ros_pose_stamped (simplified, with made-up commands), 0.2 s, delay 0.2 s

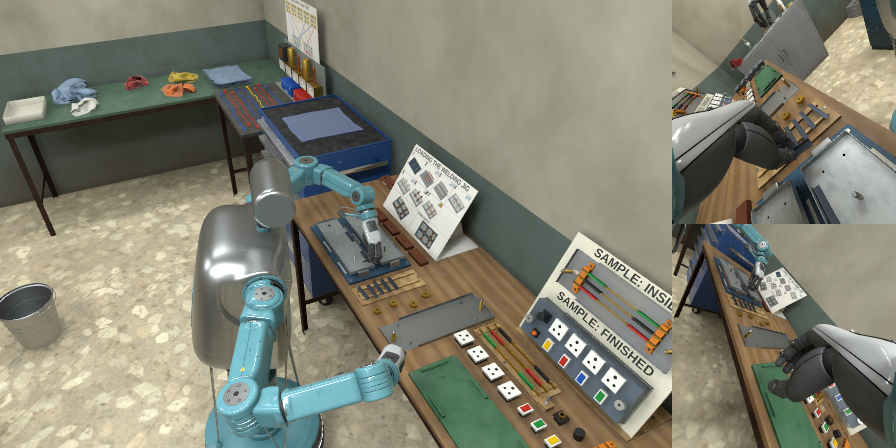R 392 -437 192, 15 21 -97, 55 79 26, 22, tips 15 29 124, 22 65 125, 4 65 125. L 467 144 84, 2 -8 -100, -20 98 -9, 0, tips 14 -39 124, 21 -51 125, 4 -53 125. Base. Camera 173 -1203 1198, 10 81 -57, 99 -15 -4
right_pose: {position: {x: 0.3915, y: -0.4366, z: 0.1917}, orientation: {x: 0.297, y: 0.946, z: 0.126, w: 0.041}}
right_gripper: {position: 0.0217}
right_thumb: {thumb_x: 0.0149, thumb_y: 0.0287, thumb_z: 0.1240}
right_index: {index_x: 0.0216, index_y: 0.0655, index_z: 0.1254}
right_middle: {middle_x: 0.0041, middle_y: 0.0652, middle_z: 0.1254}
left_pose: {position: {x: 0.4669, y: 0.1436, z: 0.0842}, orientation: {x: -0.102, y: 0.994, z: -0.042, w: 0.007}}
left_gripper: {position: 0.0000}
left_thumb: {thumb_x: 0.0143, thumb_y: -0.0393, thumb_z: 0.1242}
left_index: {index_x: 0.0205, index_y: -0.0512, index_z: 0.1252}
left_middle: {middle_x: 0.0043, middle_y: -0.0528, middle_z: 0.1249}
base: {forward: 0.0000, left: 0.0000, turn_left: 0.000}

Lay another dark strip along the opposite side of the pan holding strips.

right_pose: {position: {x: 0.3914, y: -0.4367, z: 0.1917}, orientation: {x: 0.296, y: 0.946, z: 0.125, w: 0.041}}
right_gripper: {position: 0.0221}
right_thumb: {thumb_x: 0.0147, thumb_y: 0.0287, thumb_z: 0.1240}
right_index: {index_x: 0.0215, index_y: 0.0655, index_z: 0.1254}
right_middle: {middle_x: 0.0040, middle_y: 0.0654, middle_z: 0.1254}
left_pose: {position: {x: 0.4239, y: 0.1737, z: 0.0795}, orientation: {x: 0.289, y: 0.955, z: -0.062, w: -0.021}}
left_thumb: {thumb_x: 0.0169, thumb_y: -0.0533, thumb_z: 0.1193}
left_index: {index_x: 0.0202, index_y: -0.0448, index_z: 0.1223}
left_middle: {middle_x: 0.0044, middle_y: -0.0490, middle_z: 0.1234}
base: {forward: 0.0001, left: 0.0001, turn_left: 0.000}
